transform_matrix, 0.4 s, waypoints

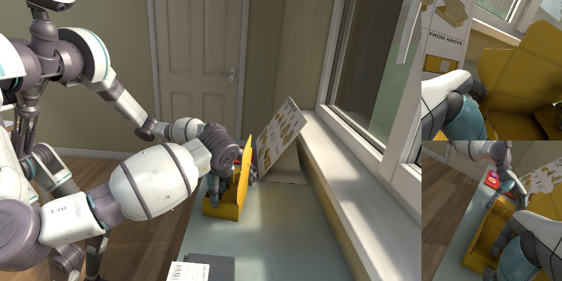R 710 -38 866, -2 -7 -100, 6 100 -7, 11, tips 23 36 149, 24 81 150, 9 54 87. L 726 159 836, 5 -82 -57, -100 -6 0, 112, tips 15 9 152, 30 -123 154, 7 -123 154. Base. Camera 858 -682 1346, -24 89 -39, 96 27 1
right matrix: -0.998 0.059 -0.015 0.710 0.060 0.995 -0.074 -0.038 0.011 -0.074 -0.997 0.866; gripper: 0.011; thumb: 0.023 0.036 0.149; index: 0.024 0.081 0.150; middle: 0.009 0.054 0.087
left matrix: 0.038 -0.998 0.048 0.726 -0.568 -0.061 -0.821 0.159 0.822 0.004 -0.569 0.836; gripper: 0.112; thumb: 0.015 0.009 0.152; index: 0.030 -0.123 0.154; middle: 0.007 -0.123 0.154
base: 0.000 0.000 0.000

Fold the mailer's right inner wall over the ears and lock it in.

right matrix: -0.998 0.059 -0.015 0.711 0.060 0.993 -0.101 -0.038 0.009 -0.102 -0.995 0.863; gripper: 0.029; thumb: 0.022 0.022 0.152; index: 0.023 0.094 0.152; middle: 0.009 0.055 0.082
left matrix: 0.034 -0.998 0.052 0.725 -0.570 -0.062 -0.819 0.159 0.821 -0.002 -0.571 0.837; gripper: 0.097; thumb: 0.016 -0.026 0.155; index: 0.030 -0.100 0.157; middle: 0.006 -0.110 0.154
